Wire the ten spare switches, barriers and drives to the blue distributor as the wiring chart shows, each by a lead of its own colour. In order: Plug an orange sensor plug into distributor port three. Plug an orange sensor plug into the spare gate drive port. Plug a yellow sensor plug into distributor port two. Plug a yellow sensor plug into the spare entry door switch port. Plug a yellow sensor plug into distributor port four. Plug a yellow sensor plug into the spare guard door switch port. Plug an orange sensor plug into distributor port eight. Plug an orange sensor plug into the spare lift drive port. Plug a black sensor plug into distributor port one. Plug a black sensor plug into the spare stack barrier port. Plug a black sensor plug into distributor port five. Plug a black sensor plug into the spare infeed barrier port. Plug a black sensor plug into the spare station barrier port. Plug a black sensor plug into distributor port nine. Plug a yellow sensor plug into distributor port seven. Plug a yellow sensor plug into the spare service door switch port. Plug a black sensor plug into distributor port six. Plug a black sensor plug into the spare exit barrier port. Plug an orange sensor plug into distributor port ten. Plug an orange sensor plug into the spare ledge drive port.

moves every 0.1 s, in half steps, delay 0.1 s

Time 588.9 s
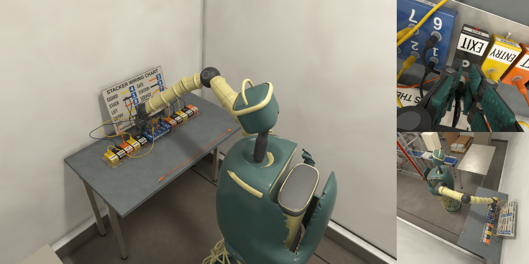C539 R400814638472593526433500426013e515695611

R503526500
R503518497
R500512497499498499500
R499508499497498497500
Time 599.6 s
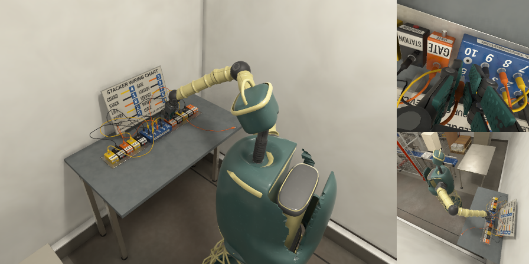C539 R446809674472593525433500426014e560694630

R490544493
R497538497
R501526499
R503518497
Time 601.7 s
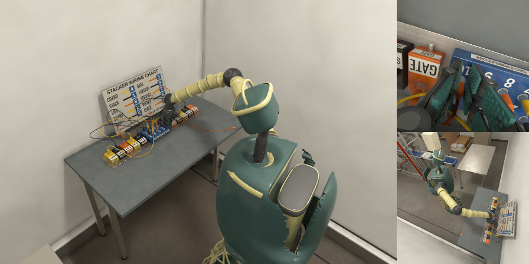C539 R444822673484598514433500426013e550705631

R503500500498500496510
R503498500500500497507
hold
hold
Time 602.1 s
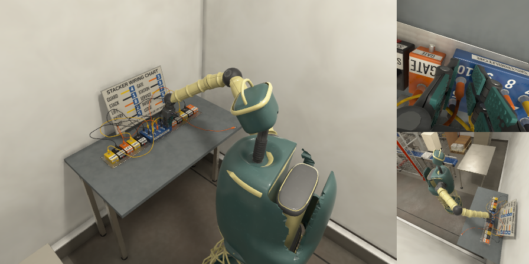C539 R444822674485598513433500426023e550704631

R499494499
R500480497
R503460497e518484501
R507434496e528472499
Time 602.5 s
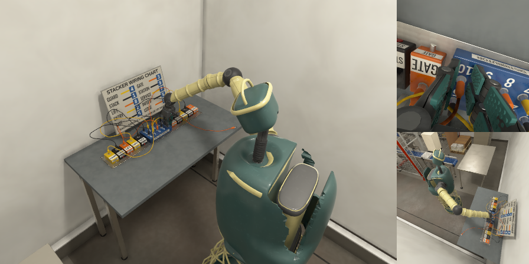C539 R444821674486598513433500426021e550703630

R517416494501498496539e532456495
R547416497508490486500
R584428505516480474500
R609452510522474465500e543440486
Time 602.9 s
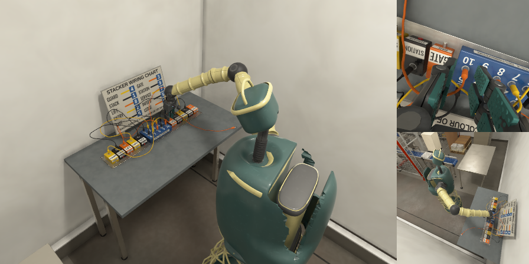C539 R450804673489598516436505424042e558694629

R622472513524472460500e539446485
R626482515526470455500e533448482
R626480515526470455500e531446479
R628478513527470457500e532448478
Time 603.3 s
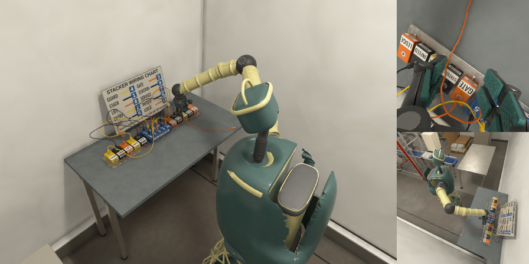C539 R475797676510594534459535416060e568681626

R628480513527470457500e529450478
R628486513524470454500e523456478
R624494515520470453500e514464480
R621506515514472450500e504474484
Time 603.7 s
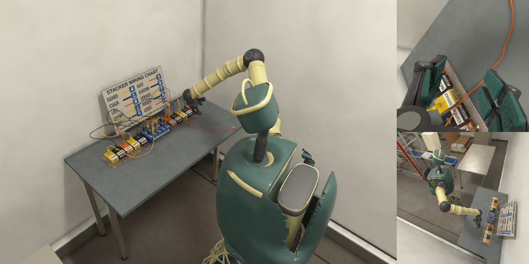C539 R503793680527579555493559419060e576670622

R618516512506474447500e491482489
R612528509498476446500e479492494
R605538508494478445500e466504498
R596548509491480445500e453518506
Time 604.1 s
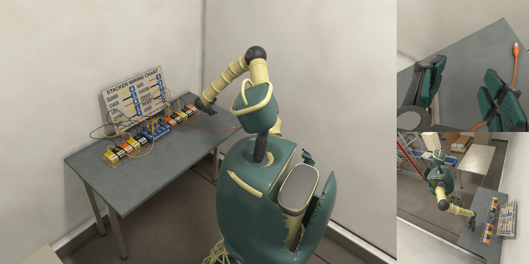C539 R529797683540563567532558425060e576666619

R591554509486482445500e447528510
R587558507483484445500e441538513
R582556506484486447500e440546514
R574550506484488452500e445548514
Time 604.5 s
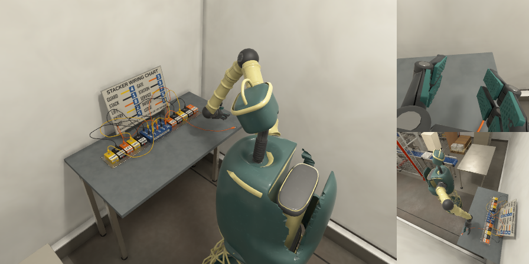C539 R549809685553550568562532428060e566672621

R561542505486490459500e452544513
R544530503491494472500e466536509
R530520501495496482500e480524506
R514508500497496492500e490510502
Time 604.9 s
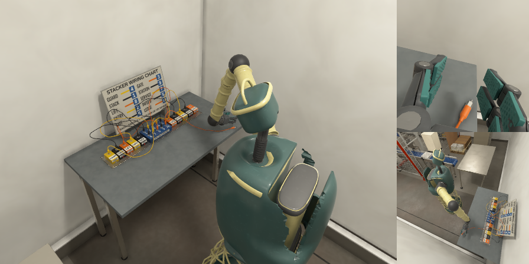C539 R562818687561540568573506432060e556681624

Re493502499
R497498497500500500500
hold
R499498499500502500462
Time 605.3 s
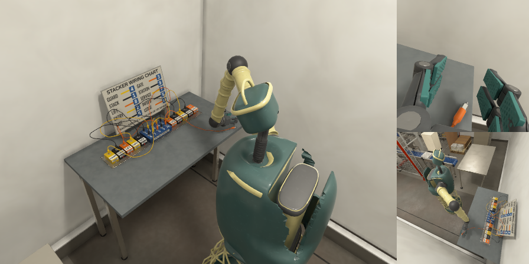C539 R565820687562538569574500433060e554683624

R500502497500506500500
R500508494500510500500
R500514492500518500500e499522510
R501518490500524500500e498528511
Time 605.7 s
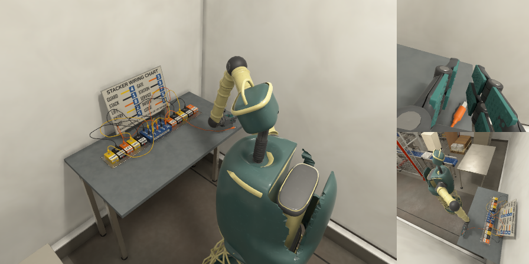C539 R565821687565538566571500430021e553684624

R502522489500528500500e496536513
R501524487500532500500e495540514
R500524486500532500500e495540514
R501524487500528500500e496538513
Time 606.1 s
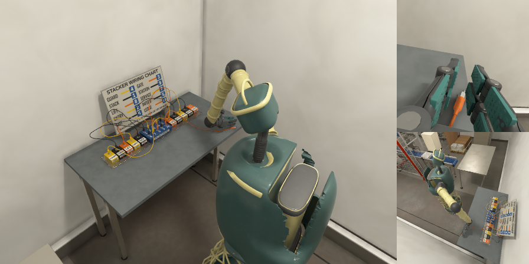C539 R565826684577538551555500416022e552691627

R502524489500522500500e496534510
R501526493500514500500e495532509
R500524497e495524506
R499520499e496520504
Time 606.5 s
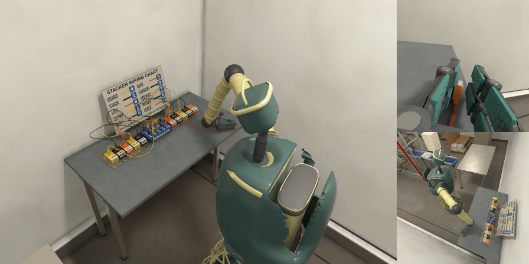C539 R565831682585538537540500408022e551699629

R499510499
hold
R500502497500500500490
R500502497500500500490
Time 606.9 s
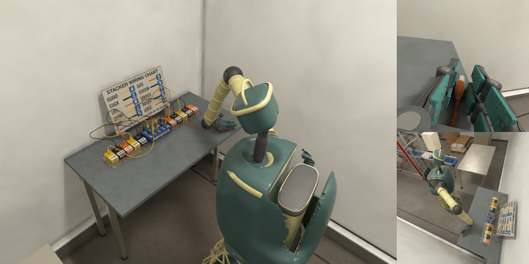C539 R565834682585537537540500408022e550701630

R501502499499500501490
hold
hold
hold
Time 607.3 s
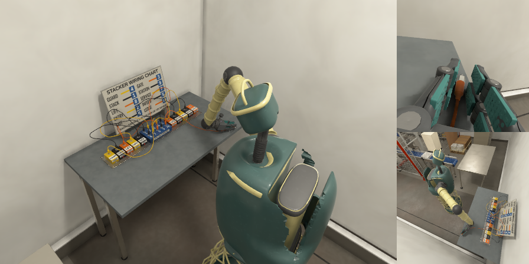C539 R565834682585537537540500408022e550701630

R499502499500500500492
R499502499500500500493
R500502500500500500493
hold
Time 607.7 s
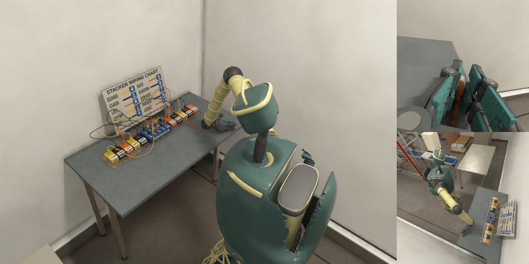C539 R565834682585537536539500408014e550702630

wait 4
R491486495
R481468491
R467442488500502503500e504454487
R454426490500506506500e509444484
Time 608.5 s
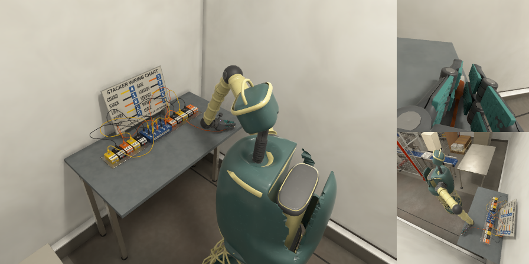C539 R563831681585537537540500408013e549699629

R439422509503514517500e528446488
R429428535505524530500e545458496
R428442553507530539500e552474503
R430452563508532544500e550492508
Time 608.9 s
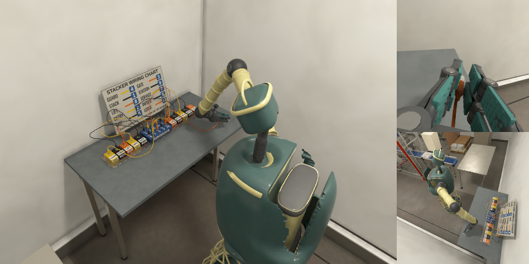C539 R550815684583548529530506405013e556687626

R431456564508534546500e547502511
R428454564508534546500e541508512
R428454564508534546500e533514512
R430456566508534546500e527518512
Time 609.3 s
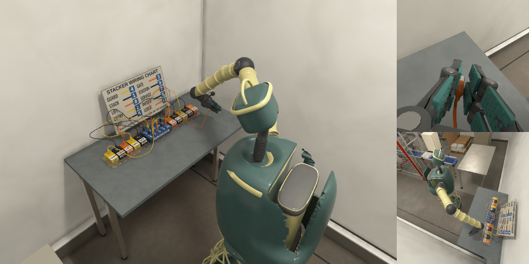C539 R534804697567573512500516401013e565687629

R428456567510532545500e522522512
R428456564510532545500
R428456564510534548500
R428458564510534548500
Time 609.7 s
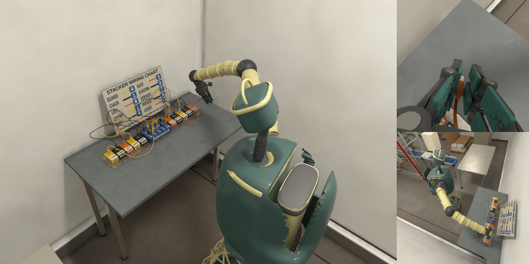C539 R518794712541591502469516406013e569692631

R428472564513530548500
R430494563516528548500e513536512
R435530560520524549500
R444564554524518547500
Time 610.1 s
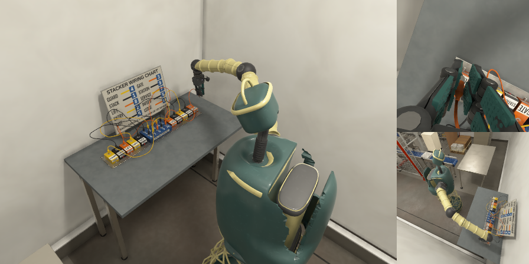C539 R502788726508600503443507418013e569698633

R456580544525512543500
R466576531522506535500
R477558519518504525500
R485538510513504515500
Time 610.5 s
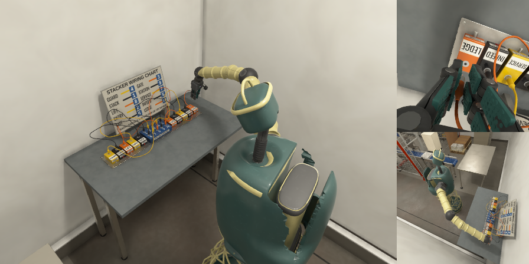C539 R491803736479596519434500425014e574708636

R492518503509502508500
R497506497
hold
hold
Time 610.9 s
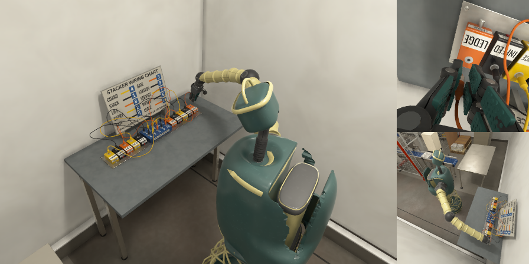C539 R489809738472592526433500426014e576709637

hold
hold
R498496496
hold
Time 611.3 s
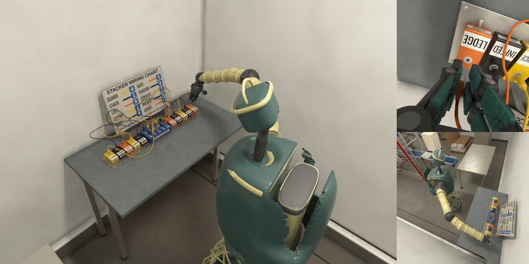C539 R489809738472592526433500426014e576709637

hold
hold
hold
hold
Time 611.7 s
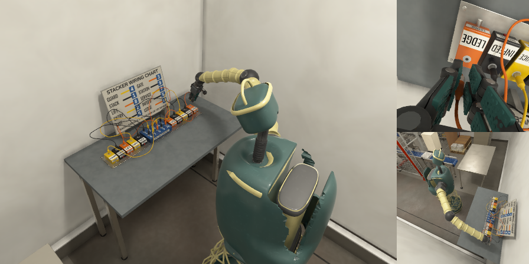C539 R489808737472592526433500426014e576710637

hold
hold
R493518490
R487540488
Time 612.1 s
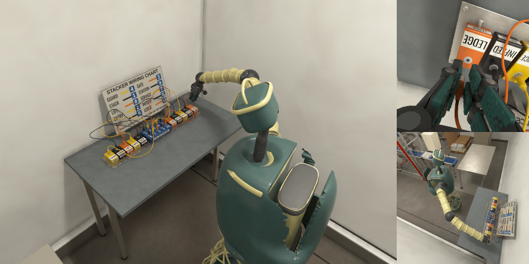C539 R489809738472592526433500426014e576710637

R488546492
R496538496e497530506
R503528497e502524504
R503518500
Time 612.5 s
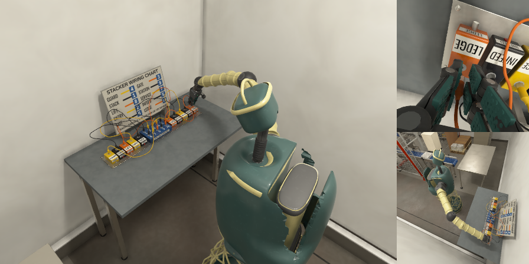C539 R487818736473593526433500426014e573714637

R500510500499500499500
R499504499496500496500
R498502496491500492500
R500502494488500486500
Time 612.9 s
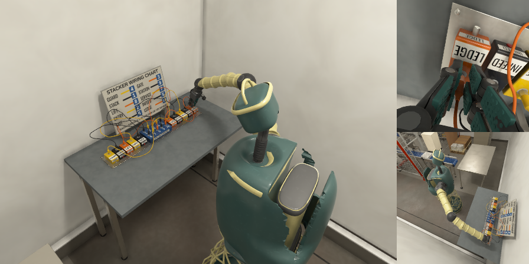C539 R488821737473593524433500426014e572717638

R500502494484500482500
R500502494484500482500
R501508496488500489500
R503512497
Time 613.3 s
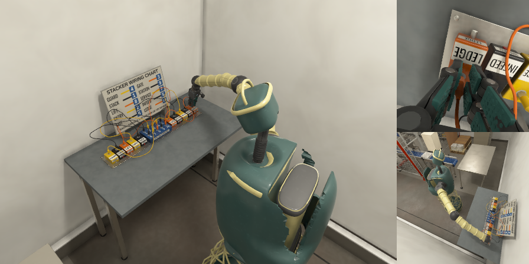C539 R488820737484597516432500426014e563720637

R501514499
R500514500497498497500
R500520500
R499524499
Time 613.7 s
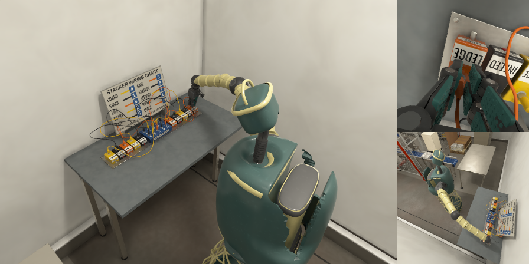C539 R488821737485598514433500426014e561723637

hold
R500516497
hold
hold
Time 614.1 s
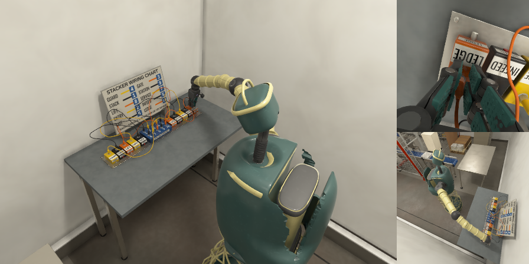C539 R488822737484598514433500426013e560723637

R500508497
R500500497497500497510
R500498497497500497507
hold
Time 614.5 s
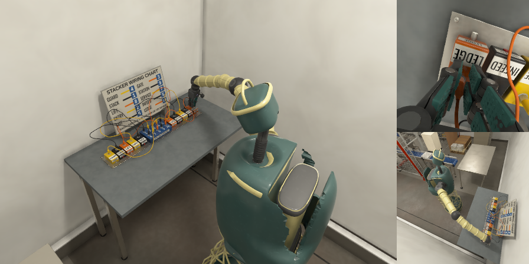C539 R488822737485598513433500426014e560723637

hold
R499492499
R501480499
R503462497
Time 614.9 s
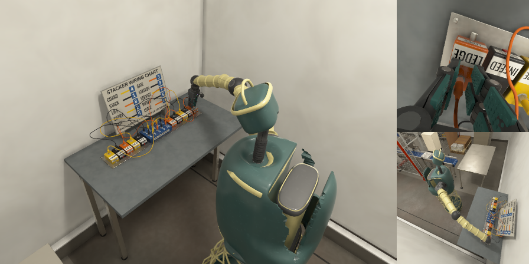C539 R488822737486598512433500426021e560723636

R504434493
R504412484501500501539e540442499
R500404465502502504500e566436499
R494404442502504504500e579430495
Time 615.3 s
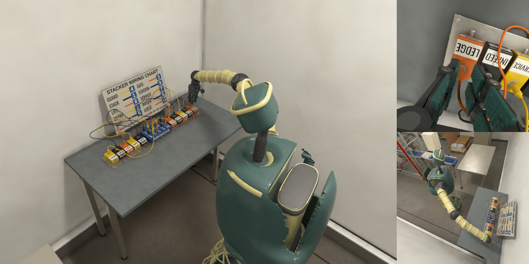C539 R488809736485598513433500426023e565714636

R486414421502506507500e583430491
R480428407503506511500e584434486
R479434400503506511500e577438482
R477432396502508513500e566440480
